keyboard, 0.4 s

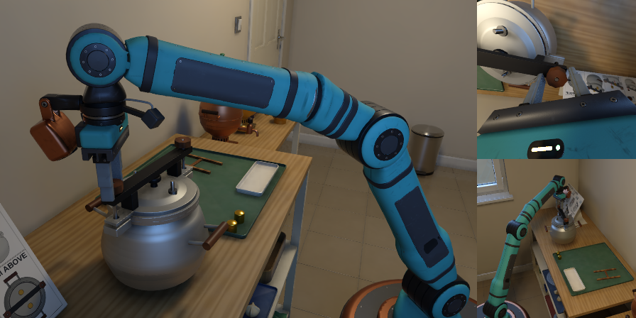R -206 335 599, 0 100 0, 2 0 -100, 47. Camera 601, 2 42 91, 100 -4 0

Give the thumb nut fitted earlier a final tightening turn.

> d5 r39 w12 q2
